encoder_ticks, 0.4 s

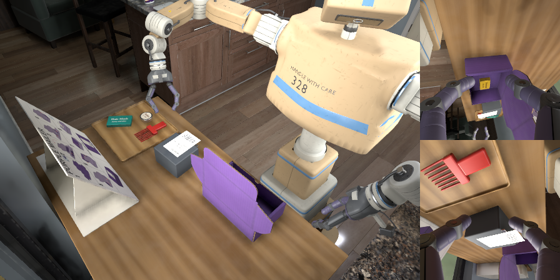R joints 121 71 -126 91 -61 29 -39, 409 -422 119, 21 43 -88, -90 44 0, 50, tips 0 -33 146, 0 33 146. L joints 121 63 -110 121 -57 16 -20, 387 252 176, 23 -45 -86, 97 14 19, 40, tips 0 28 146, 0 -28 147. Torso joints 552. Base. Camera 851 359 830, -46 -54 -71, -76 65 1
3429,2857,616,3083,1351,2378,1606,50,0,-33,146,0,33,146,3421,2770,791,3429,1396,2232,1815,40,0,28,146,0,-28,147,552,0,0,2048

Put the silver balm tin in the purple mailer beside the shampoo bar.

3358,2837,606,2727,1278,2489,1386,49,0,-33,146,0,32,146,3420,2769,790,3428,1397,2231,1814,40,0,29,146,0,-28,147,552,0,0,2048
